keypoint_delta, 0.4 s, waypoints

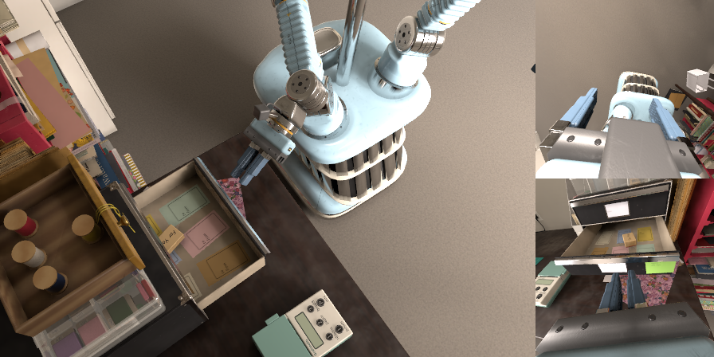R -74 885 430, -62 42 -66, -73 -1 69, 14. L 643 863 711, 0 100 0, -84 0 -54, 94. Camera 1026, -2 90 43, 100 2 0

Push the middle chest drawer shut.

R479535484498489494492490500 L499500500501500500501500500
